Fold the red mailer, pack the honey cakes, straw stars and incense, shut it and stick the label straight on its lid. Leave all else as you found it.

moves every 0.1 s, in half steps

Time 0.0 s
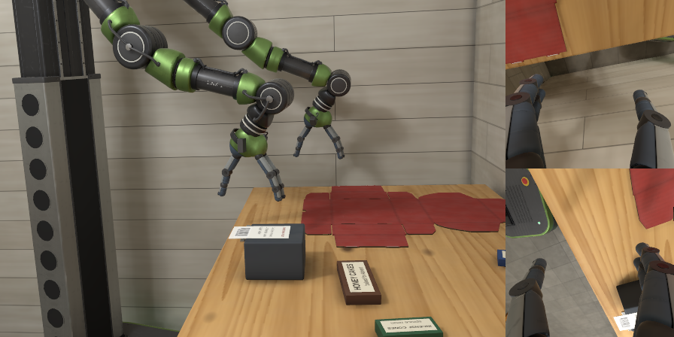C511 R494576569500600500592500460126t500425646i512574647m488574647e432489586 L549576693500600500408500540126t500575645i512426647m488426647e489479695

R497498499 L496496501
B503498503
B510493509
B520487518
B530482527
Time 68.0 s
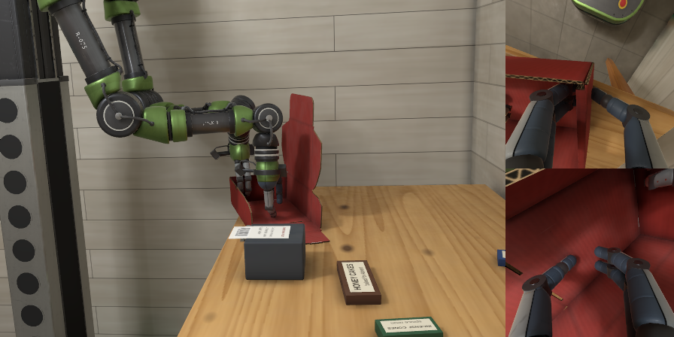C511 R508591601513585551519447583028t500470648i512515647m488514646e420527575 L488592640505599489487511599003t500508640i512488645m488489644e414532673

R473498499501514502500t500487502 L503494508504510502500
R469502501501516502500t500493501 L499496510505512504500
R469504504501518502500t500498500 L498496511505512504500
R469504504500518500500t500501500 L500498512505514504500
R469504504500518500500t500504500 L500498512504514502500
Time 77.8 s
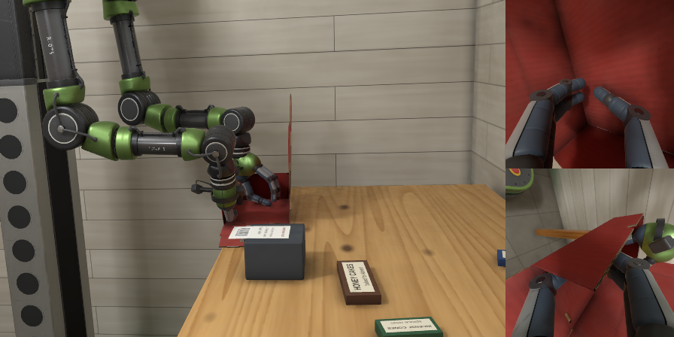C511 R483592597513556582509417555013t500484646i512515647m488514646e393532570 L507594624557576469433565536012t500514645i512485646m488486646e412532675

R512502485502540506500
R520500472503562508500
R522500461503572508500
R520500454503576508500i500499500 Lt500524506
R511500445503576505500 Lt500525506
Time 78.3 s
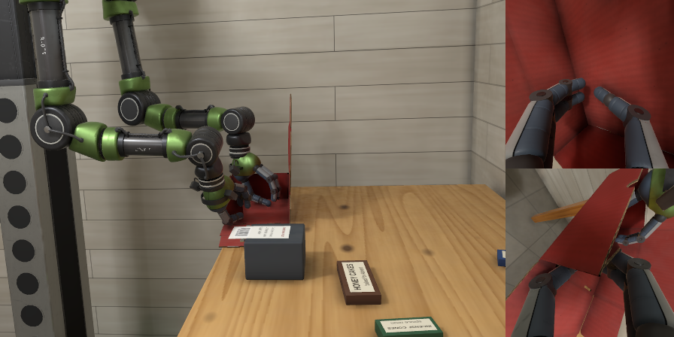C511 R487592591542556571534417544014t500484646i512516647m488514646e386532571 L507594624557576469433565536012t500515645i512485646m488486646e412532675

R503500436501574502500
R499498429498562497500
R500492423494540494500
R514484419489510495500
R537472418485478495500
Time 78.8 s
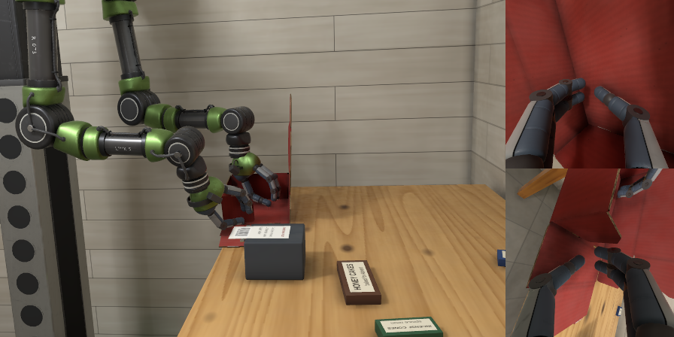C511 R489590573566556549547417531013t500484646i512515647m488514646e377532573 L507594624557576469433565536013t500515646i512485646m488486646e412532675

R564464419483452499500
R585458422485434503500
R603460430488428508500 Lt500525504
R615464441494428513500
R613476464500438519500
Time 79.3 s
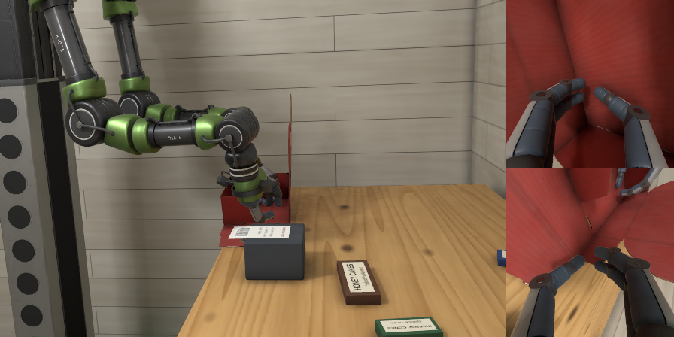C511 R508582558535563570528422556013t500484646i512515647m488514646e409530563 L507594624557576469433565536013t500515646i512485646m488486646e412532675

R603494492504452524500
R588510517504466528500
R566528538505480530500
R545542554503492529500
R522548560500500526500
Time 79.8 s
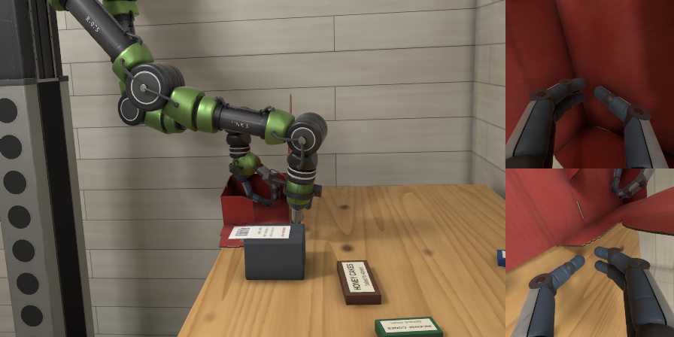C511 R524587564506563577532425558013t500484646i512515647m488514646e446511553 L507594624557576469433565536013t500515645i512485646m488486646e412532675

R509544554498504518500 L497520502t500526504
R499532539497506509500
R497518521
hold
R499502503 Lt500526505
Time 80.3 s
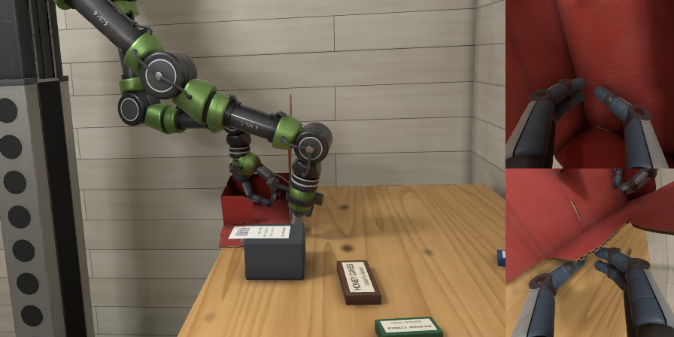C511 R524592570505565576538428558013t500484646i512515647m488514646e453505555 L507594624557576469433565536013t500516645i512485646m488486646e412532675

hold
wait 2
R497502495
R491504489
R485508481501500502500
R477510477505498504500
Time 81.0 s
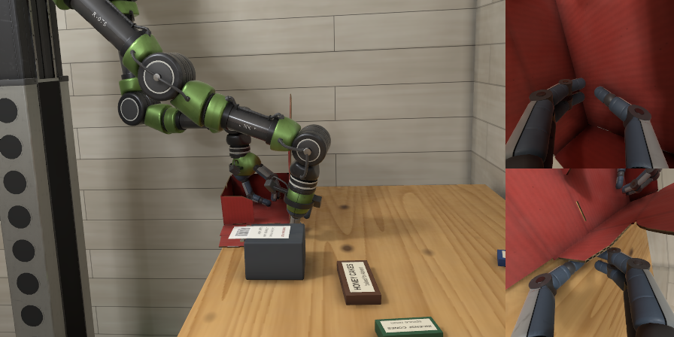C511 R523593569505564576538428558013t500484646i512515647m488514646e452506555 L507594624557576469433565536013t500516645i512485646m488486646e412532675

R475510476506496506500
R474508482
R473504489503498505500
R470504494504500507500 L494520502501504502500
R472502497505500508500 L491520501501506502500
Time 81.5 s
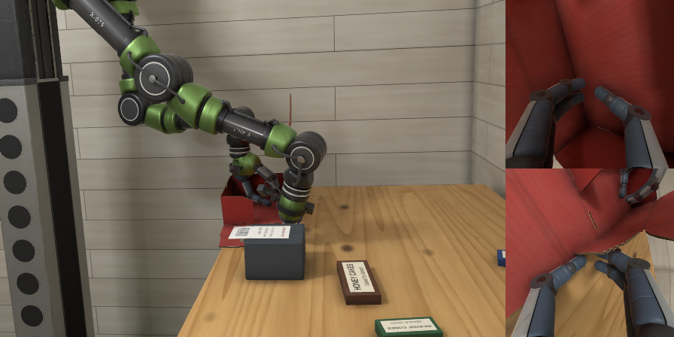C511 R517594565501562579540427556012t500486645i512516647m488514646e451507552 L507594624557576469433565537013t500516645i512485646m488486646e412532675

R472502497504502507500i500499499 L489520502501508502500
R475502498503504505500t500496501i500498499 L488520500499508503500
R475502498503504505500 L487520502499508503500
R477502498502504503500t500495501 L486520500
R483500499t500495502 L486520500501504502500
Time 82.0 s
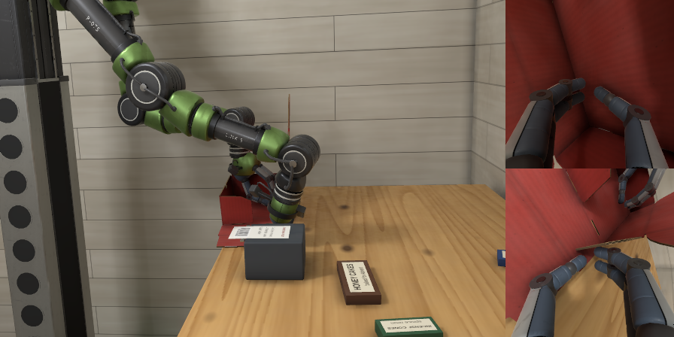C511 R512594564501559580544428553011t500487644i512515646m488514646e446511552 L506594623555576466435565540012t500515645i512485646m488486646e411532676

R488502500t500494502 Lt500526505
Ri500499500
Rt500494502
hold
Rt500493502
hold
L492516503
Rt500492502 L492512503
R494504502t500492503 L492506503
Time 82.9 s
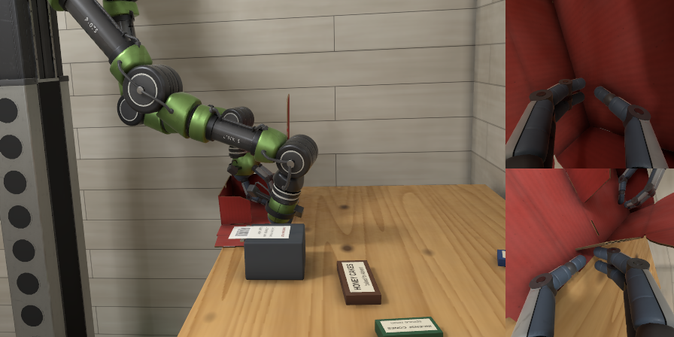C511 R512594564501559581544427553011t500486645i512514646m488514646e444512553 L506594623556576466436565540013t500516646i512485646m488486646e411532676

L489500502
R489506502t500491503 L489500502
R485506503 L491500504
R481506503t500490503 Lt500520503
R479506504t500489503 L493508504t500517502
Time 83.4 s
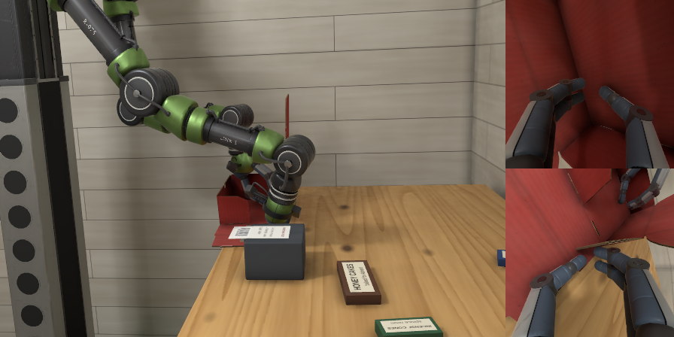C511 R510594564501559580544427553011t500486645i512514647m488514646e442514553 L506592623555576466436565540020t500523648i512485646m488486646e410532676

R482506505 L493512504t500515502
R483506504 L493516504t500513502
Rt500488503 L494522502t500511502
Ri500500501 L494526502t500511502
Rt500487503i500500501 L494528502t500511502
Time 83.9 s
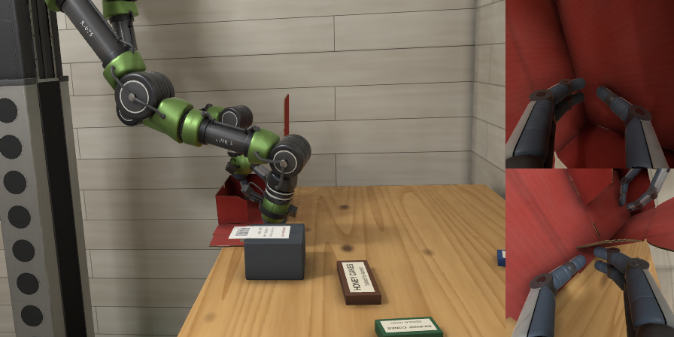C511 R508594564501559580544427553011t500486645i512514647m488514646e439516554 L505593624555576466435565541015t500518646i512485646m488486646e410532676

Ri500501500 L496526501
Lt500514503
hold
Rt500487503
Lt500517505
hold
Lt500518505
R491504501t500486503
R487500502503498501500 L502518499
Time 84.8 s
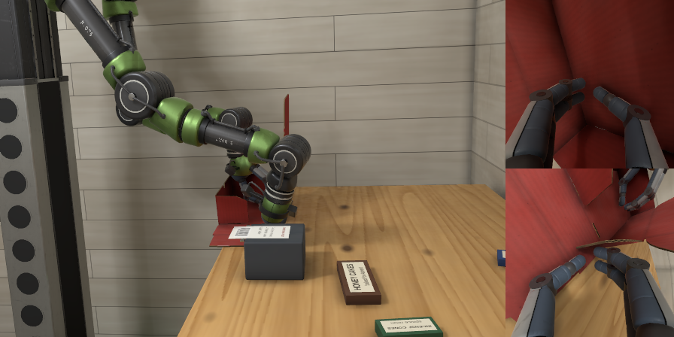C511 R508594564501559580544427553012t500485645i512514646m488514646e439516554 L504594624555577466435564541011t500514644i512485646m488486646e410532676

R474494505503494498500 Lt500519506
R466492513504492495500i500501500
R457494533503490491500 Lt500520506
R453496552503490486500t500498500i500499500 Lt500521506
R453500567502492482500t500509497i500496499m500496499
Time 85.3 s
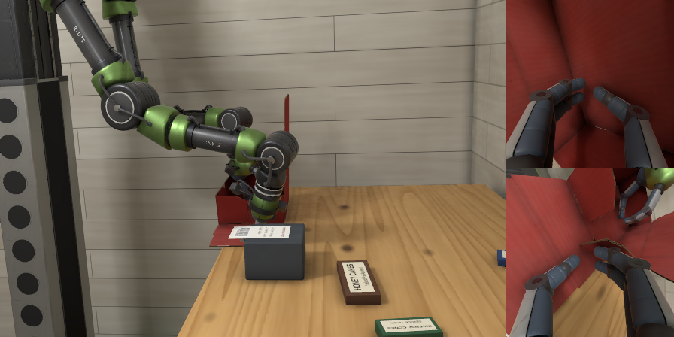C511 R502592567500558581538425554021t500477647i512515646m488514646e429522558 L504594624555577466435564541011t500514645i512485646m488486646e410532676

R457500576500496478500t500517494i500492497m500492497 Lt500522505
R471500579497502478500t500521491i500488495m500488495 Lt500522505
R483500580494508476500t500499501i500504502m500504501
R504500576487514473500i500510504 Lt500523505
R523500571480518470500i500512504
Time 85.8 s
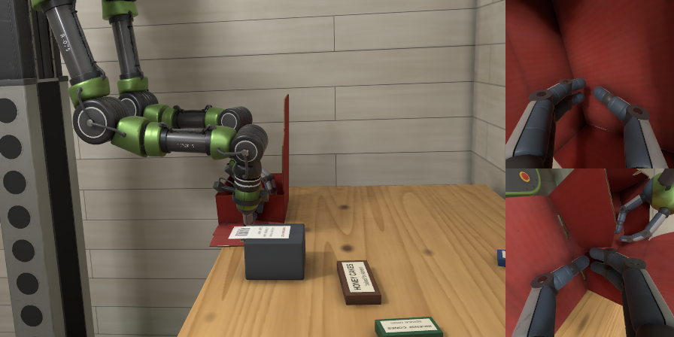C511 R496592585512561578525422557006t500488644i512511646m488510645e410530567 L504594624555577466435564541011t500514645i512485646m488486646e410532676

R540498560473520470500i500506501m500506502
R547498546470520472500i500501500m500505502 Lt500523505
R543500529473516477500i500498499 Lt500524505
R532500515481510486500m500504501
R508502502498502497500
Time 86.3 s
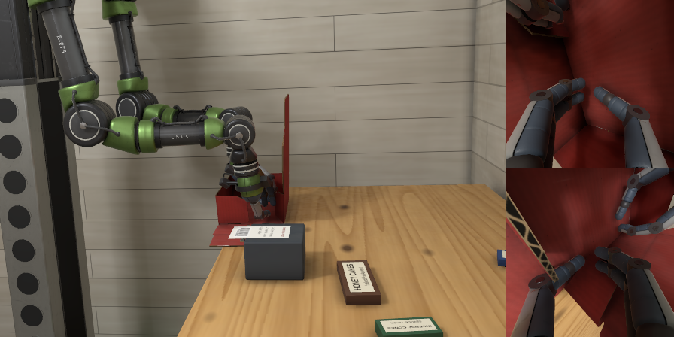C511 R504592594533571563519430569014t500484645i512515646m488516647e404531571 L504594624555576466435565541012t500514645i512485646m488486646e410532676

R485502488513496508500i500499500 Lt500525505
R464502471525486520500m500501500
R452502455533480529500
R458502439531478532500m500499500
R473502427525478531500 Lt500525505
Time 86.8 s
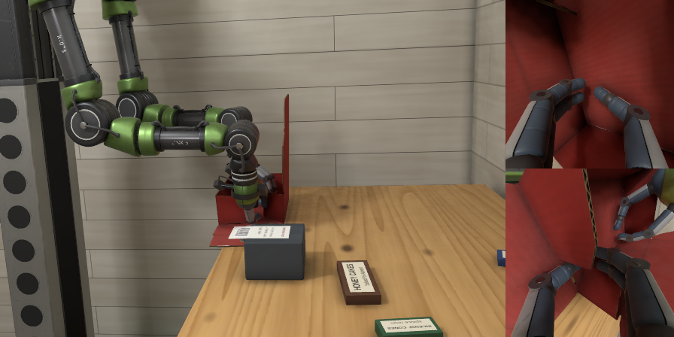C511 R497592588518563576523422559015t500484645i512515646m488517647e407530568 L504594624555576466435565541012t500515645i512485646m488486646e410532676

R493500421519484528500m500498499
R506496417511494524500 Lt500526505
R497490416505508511500
R476484413502520499500m500499500
R445478412502532484500
